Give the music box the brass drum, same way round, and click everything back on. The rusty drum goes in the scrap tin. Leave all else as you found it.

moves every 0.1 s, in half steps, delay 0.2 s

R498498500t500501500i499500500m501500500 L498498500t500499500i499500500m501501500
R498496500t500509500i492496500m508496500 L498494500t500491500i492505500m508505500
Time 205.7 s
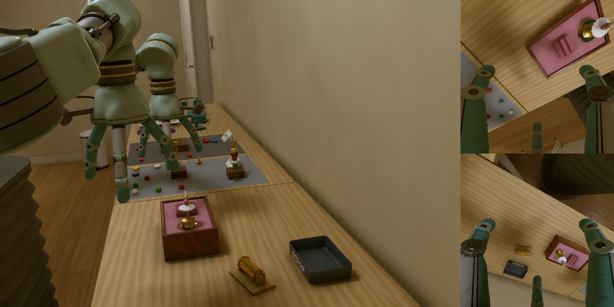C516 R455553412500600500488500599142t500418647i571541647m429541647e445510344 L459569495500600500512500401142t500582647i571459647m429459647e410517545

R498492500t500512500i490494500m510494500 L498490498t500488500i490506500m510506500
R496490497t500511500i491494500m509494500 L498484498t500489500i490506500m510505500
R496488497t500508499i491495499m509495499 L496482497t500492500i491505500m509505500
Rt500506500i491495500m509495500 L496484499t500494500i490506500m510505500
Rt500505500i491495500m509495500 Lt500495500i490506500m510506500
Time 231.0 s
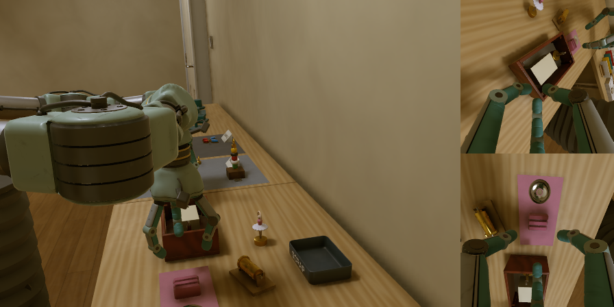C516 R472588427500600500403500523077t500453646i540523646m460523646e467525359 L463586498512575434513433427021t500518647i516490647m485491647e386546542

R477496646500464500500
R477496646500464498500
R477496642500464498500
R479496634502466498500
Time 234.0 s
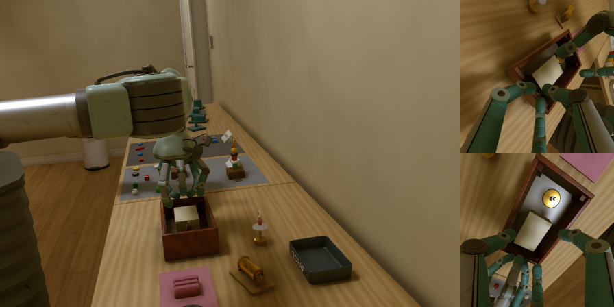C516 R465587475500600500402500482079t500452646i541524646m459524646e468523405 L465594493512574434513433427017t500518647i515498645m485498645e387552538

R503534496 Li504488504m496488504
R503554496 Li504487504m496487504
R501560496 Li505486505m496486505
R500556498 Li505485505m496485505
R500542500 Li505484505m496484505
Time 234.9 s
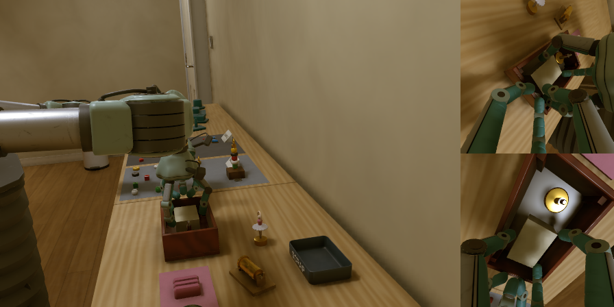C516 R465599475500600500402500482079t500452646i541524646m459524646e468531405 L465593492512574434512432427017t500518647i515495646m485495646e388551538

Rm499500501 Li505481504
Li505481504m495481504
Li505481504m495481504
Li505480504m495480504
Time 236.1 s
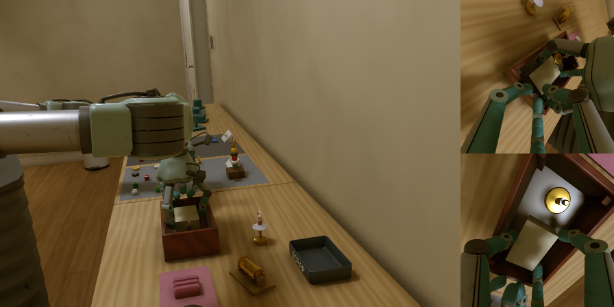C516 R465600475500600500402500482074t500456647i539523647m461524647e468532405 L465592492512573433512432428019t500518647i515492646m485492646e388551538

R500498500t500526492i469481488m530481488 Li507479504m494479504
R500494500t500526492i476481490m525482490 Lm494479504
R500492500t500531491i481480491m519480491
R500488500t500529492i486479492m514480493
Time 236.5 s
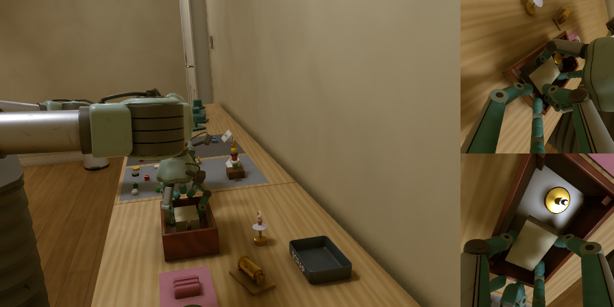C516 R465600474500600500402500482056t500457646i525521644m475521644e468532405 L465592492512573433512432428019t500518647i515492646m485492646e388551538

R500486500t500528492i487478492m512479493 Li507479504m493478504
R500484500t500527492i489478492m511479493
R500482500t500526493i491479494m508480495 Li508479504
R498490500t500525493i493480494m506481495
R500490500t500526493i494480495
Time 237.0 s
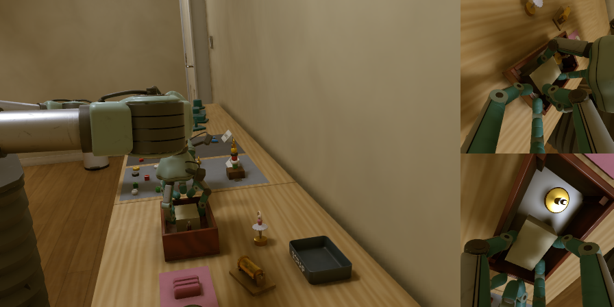C516 R465599475500600500402500482056t500457647i525520645m475520645e468531405 L465592492512573433512432428019t500518647i515491646m485491646e388551538

Rm506481495
Rt500529491i491478493m508480494
Rt500531491m508479494
Ri491477493m508479494 Lm492479505
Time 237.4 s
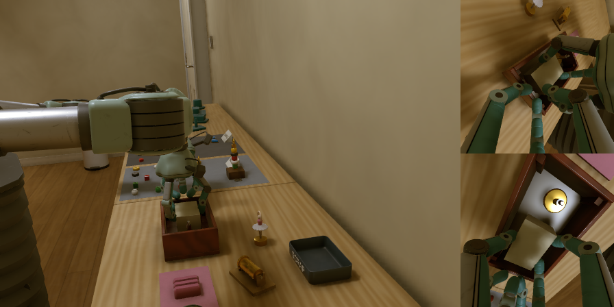C516 R465597474500600500402500482057t500455647i526519645m474519645e468530405 L465592492512573433512432428020t500518647i515491646m485491646e388551538

Rm507479494 Li508480505
Ri492477493m506478494
Ri493477493
Lm491479504
R500500502
R502500502
Lm490480504
Li509480504
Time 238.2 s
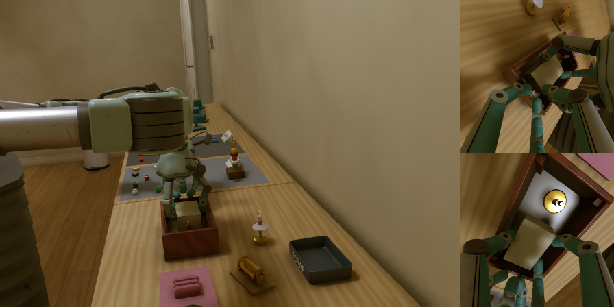C516 R465597474500600500402500482056t500454647i525518645m474518645e468530405 L465592492512573433512432427020t500518647i515491647m485491647e388551538

hold
Li509481504
Rt500532490i494478494m505478494
Lm490480504
R500488500t500529492i497481496m502482496 L496518501
R500470500t500526493i500484497m500485497 L496498501m489480504
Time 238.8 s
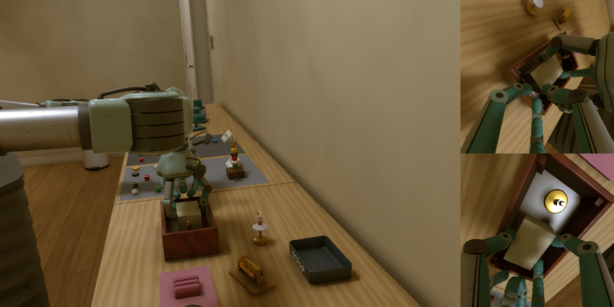C516 R465597475500600500402500482056t500454647i525518645m474517645e468530405 L465592492512574433512432427020t500518647i515491647m485491647e388551538

R496444499t500524494i502486498m498487498 L494474511i510481504
R490420498t500522495i502487498m497489499 L489448531m489482504
R463418494t500521496i503489499m497490500 L484432560i508486502m492486503
R421436486t500520496m497491500 L479422584i499506499m502507499
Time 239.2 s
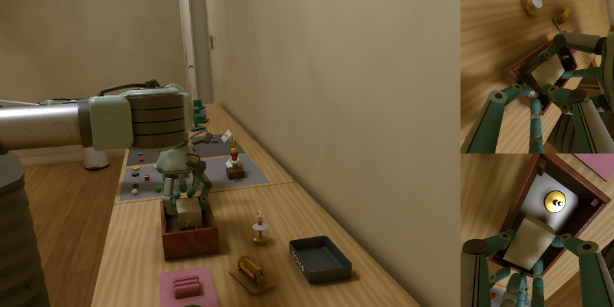C516 R466593475500600500402500482057t500454647i526518645m473517645e468526405 L465590493512574434513433427031t500518647i518481649m481481649e387549539

R384462476i503490499 L475426599498498500500i493514497m508515497
R363482472t500519496i504490499m497491499 L474436605i492515497m508516496
R359500472m496492499 L477448596i495510497m505510497
R363520472i504491499 L483460576500500500500
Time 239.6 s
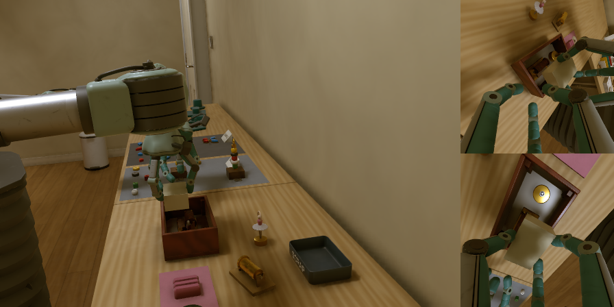C516 R454583473500600500402500482058t500454647i526518645m473518645e468521404 L462580506512574434513433427030t500518647i519483649m480483649e384541545

R388550477t500518497 L489472551i499503499
R426584483 L493484527m501501500
R461600491m496492500
R483594495
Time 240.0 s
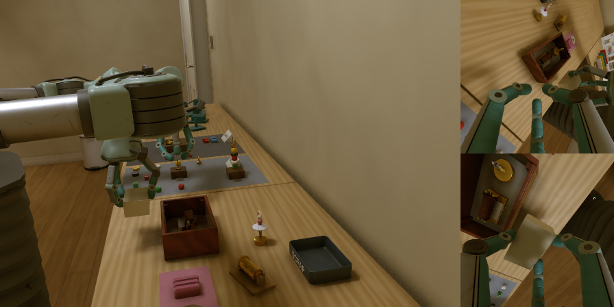C516 R434587469501600500402501482059t500454647i527518645m473518645e467527408 L460574518512574434513433427021t500518647i516490647m484490647e383535547

R494574497
R498550498
R498530498
R498514498
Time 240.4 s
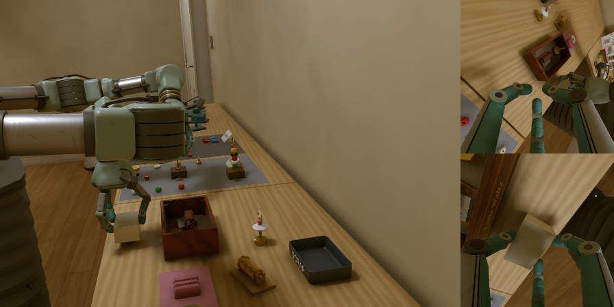C516 R431602468500600500402500482059t500454647i527518645m473518645e466537408 L460573519512574434514433427020t500518647i516491646m484491647e383535547

hold
hold
hold
hold
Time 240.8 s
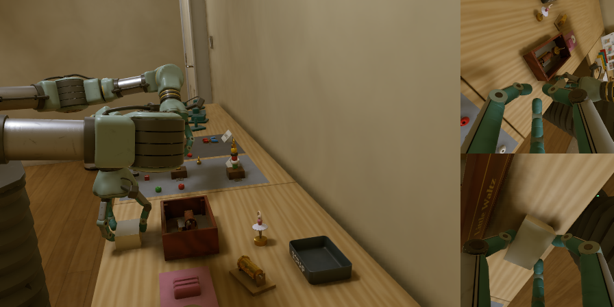C516 R431604468500600500402500482059t500454647i527519645m473518645e466538408 L460573519512574434514433427020t500518647i516491646m484491647e383535547

R498498498500500500500
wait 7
Rt500517497i502493500m497494500
Rt500508499i501497500m499497500
Rt500499500i501500500m499500500
Rt500498500i502500500m498500500
Rt500497500i503501500m497501500
Rt500497500i504501500m495501500
Rt500493500i513506501m487506501
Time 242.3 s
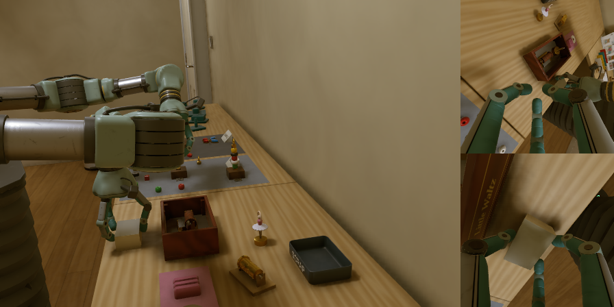C516 R431604468500600500402500482061t500452647i527520645m473520645e466538408 L460573519512574434514433427020t500518647i516491646m484491647e383535547

Rt500495500i513505501m487505501
Rt500499500i511504501
Rt500504500
hold
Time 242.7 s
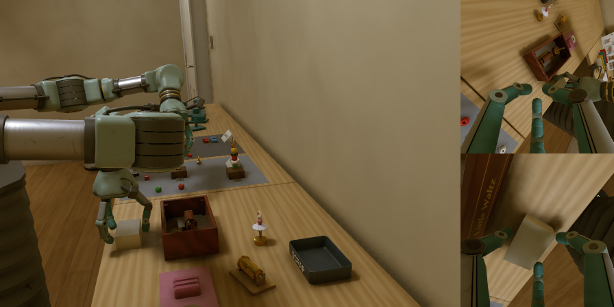C516 R431604468500600500402500482082t500446647i539524646m461524646e466538408 L460573519512574434514433427020t500518647i516491646m484491647e383535547

R498486498m498500500
R500468498500498500500i501500500
R502438498
R506408501500494500500
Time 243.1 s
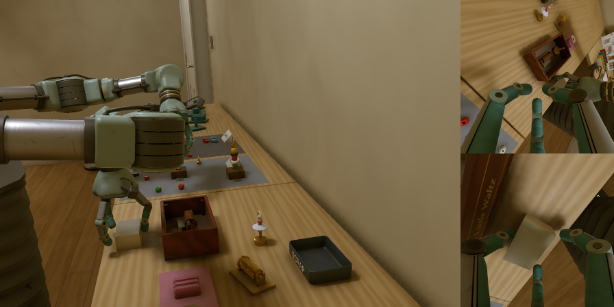C516 R431603468500600500402500482084t500450647i542525646m458525646e466537408 L460573519512574434514433427020t500518647i516491646m484491647e383535547

R527404507500478500500
R560424515500454500500
R590454522500432500500
R609478525500420500500
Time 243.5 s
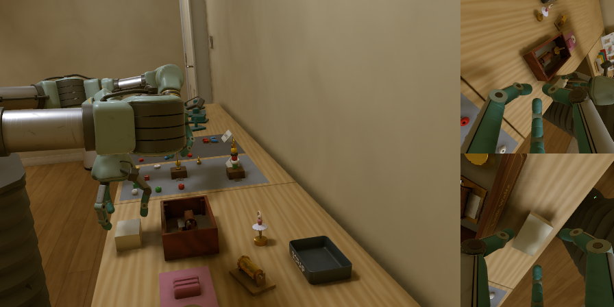C516 R433591469500600500403500476084t500450647i543525646m457525646e467527407 L460573519512574434514433427020t500518647i516491646m484491647e383535547

R615490526500414500500
R617496526500412500500
R615496526500414500500
R611496527502416498500
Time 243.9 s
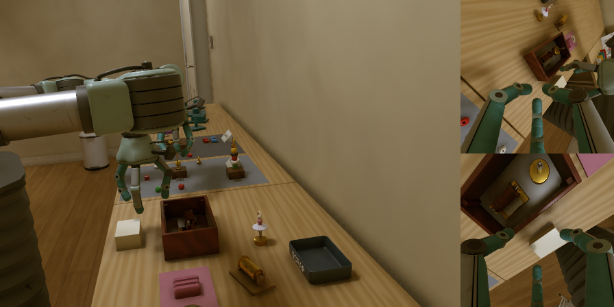C516 R450587473500600500421499439084t500450647i543525646m457525646e468520406 L460573519512574434514433427020t500518647i516491646m484491647e383535547

R594496522502430498500
R570496516502446498500
R543498509500464498500
R524498504500478498500
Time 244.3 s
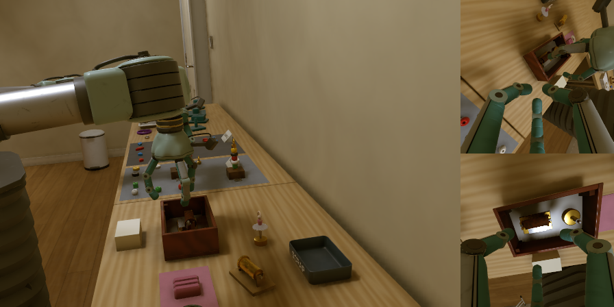C516 R467587478499600500454500411084t500450647i543525646m457525646e467517408 L460573519512574434514433427020t500518647i516491646m484491647e383535547

R512498502
hold
R502496498500498500500
hold
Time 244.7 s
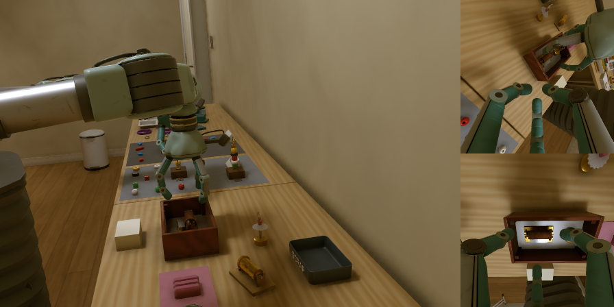C516 R471587479500600500465500406084t500450647i543525646m457525646e467517409 L460573519512574434514433427020t500518647i516491646m484491647e383535547

hold
hold
hold
hold
hold
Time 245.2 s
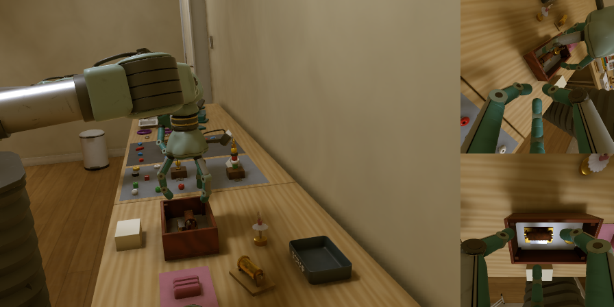C516 R471587479500600500466500406084t500450647i543525646m457525646e467517409 L460573519512574434514433427020t500518647i516491646m484491647e383535547

R496496497
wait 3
R496504497t500505499i496497500m505498500
R496512499t500512499i490494500m511494500
R494518499t500512500i490494500
R496522499t500512500i490494500m510494500
R496526499t500511500i490494500m510494500
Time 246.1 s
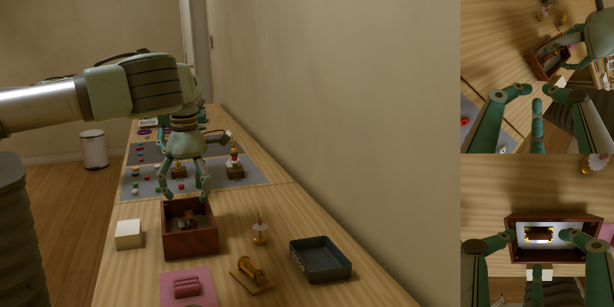C516 R471588479500600500466500406070t500457646i537522646m463522646e467518409 L460573519512574434514433427020t500518647i516491646m484491647e383535547

R496534499i493496500m507496500
R496544499t500503499i495497499m504497499
R496552499t500502500i498499500m502499500
R496550499i498499500m502499500
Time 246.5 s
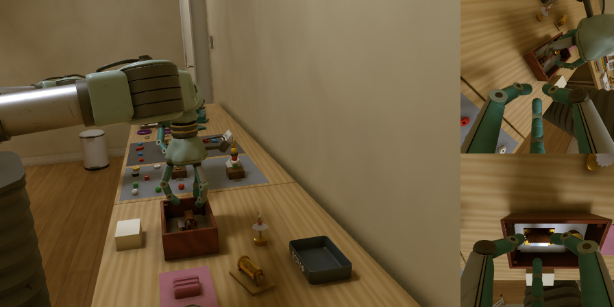C516 R471593479500600500466500406046t500470646i527516646m473516646e467521409 L460573519512574434514433427020t500518647i516491646m484491647e383535547

R498542500t500505499i494496498m506496498
R498528500t500499500i500499500m500500501
R498516498t500503499i496497499m504498499
R498506498t500500501i501501501m499500501
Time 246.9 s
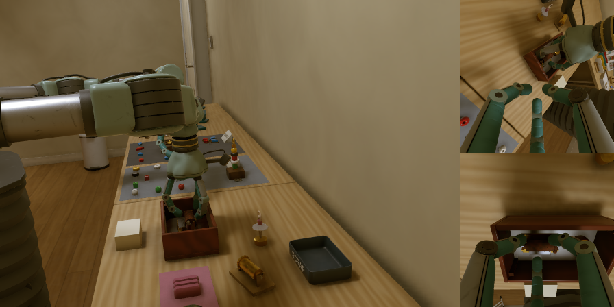C516 R470600479500600500466500406041t500472646i524514646m476514646e467525410 L460573519512574434514433427020t500518647i516491646m484491647e383535547

Rt500502500i498499500m503499499
Rt500500501i501501501m499501501
Rt500502500i497499500m503498500
Rt500499501i501501501m498501501
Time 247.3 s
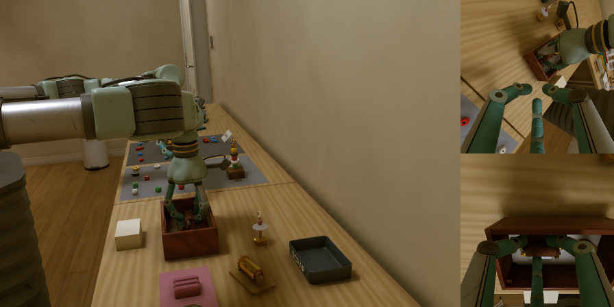C516 R470603479500600500466500406036t500473646i522513646m478513646e467526410 L460573519512574434514433427020t500518647i516491646m484491647e383535547

Rt500499500m499500500
hold
hold
Rt500504500i496498500m503498500
hold
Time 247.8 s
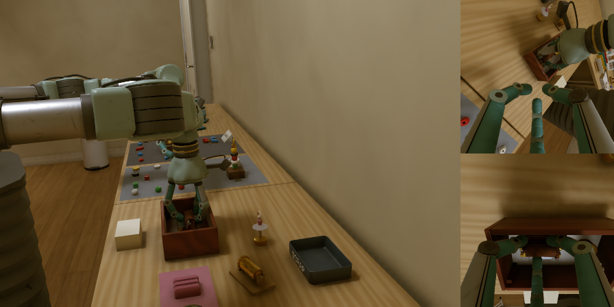C516 R470603479500600500466500406038t500473646i523513647m477513646e467526410 L460573519512574434514433427020t500518647i516491646m484491647e383535547

Rt500504500i495497500m503498500
Rt500504500i495497500m504498500
Rt500501500i499499500m501500500
Rt500503499i495498498m505497498
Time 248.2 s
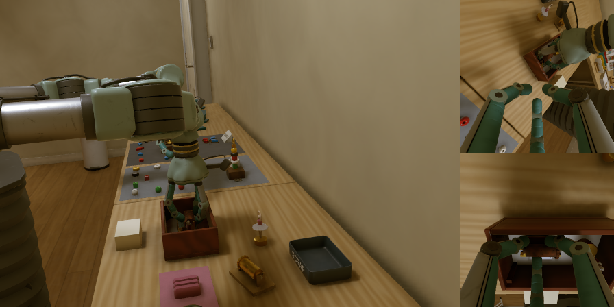C516 R470603479500600500466500406030t500477647i519511647m479512647e467526410 L460573519512574434514433427020t500518647i516491646m484491647e383535547

Rt500506497i491496495m510494495
Rt500507497
R498496498
R498484498t500505498i492498497m510494496
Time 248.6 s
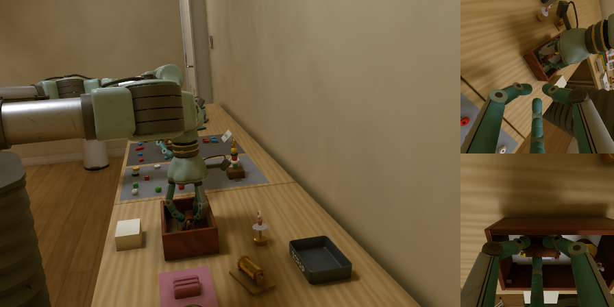C516 R470603479500600500466500406026t500479646i517508645m480511646e467526410 L460573519512574434514433427020t500518647i516491646m484491647e383535547

R498466498
R498444498i493499498
R501428494502500498500
R521418481503500494500t500504499i494500498
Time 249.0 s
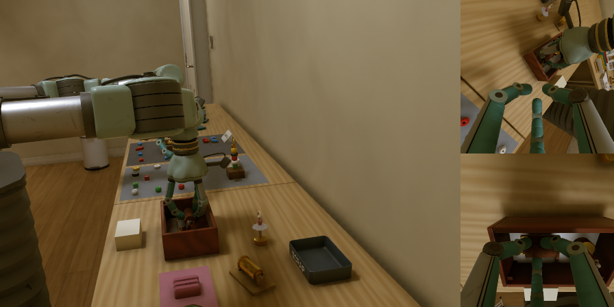C516 R470599479500600500466500406024t500481645i515506644m479511646e467524410 L460573519512574434514433427020t500518647i516491646m484491647e383535547

R545420461502500490500
R575440440502500486500
R596466423503500482500
R610486416503500480500
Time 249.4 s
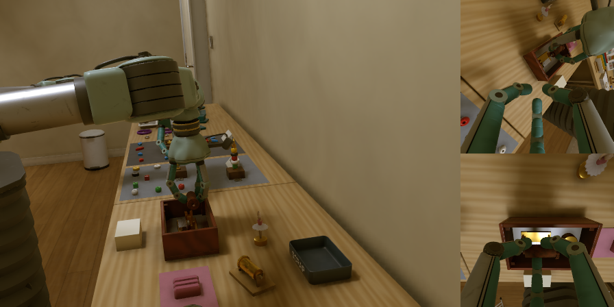C516 R475588476503600501466502406023t500481645i515506645m479512646e467518407 L460573519512574434514433427020t500518647i516491646m484491647e383535547

R615494410504498478500i493501498
R617496411504498478500
R617498411504498476500
R615498410504500476500
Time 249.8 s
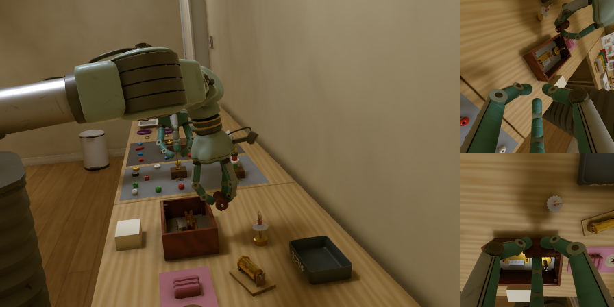C516 R492586464513599503467508406023t500481645i515506645m479512647e469515395 L460573519512574434514433427020t500518647i516491646m484491647e383535547

R615498410504500476500
R615498410504498476500
R615498410504498476500
R612498414502498478500i493502498m511494495
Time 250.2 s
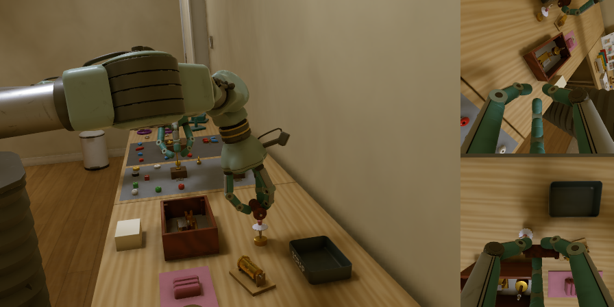C516 R514586448527596506469515406023t500481645i515507645m479512647e470516380 L460573519512574434514433427020t500518647i516491646m484491647e383535547

R605500419501500480500
R582506437501500484500
R554512457502500488500i494498497
R528512476
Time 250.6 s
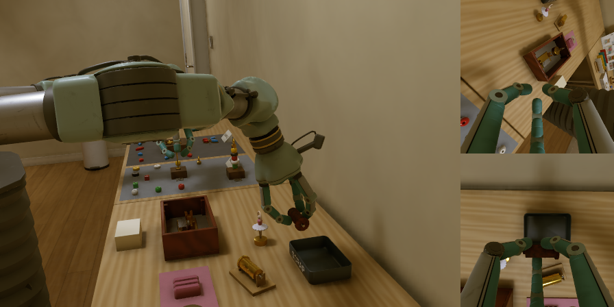C516 R531586435537593507471519406023t500482645i514507645m479512647e470519373 L460573519512574434514433427020t500518647i516491646m484491647e383535547

R512508488
R505504495
R500502498500500498500
hold
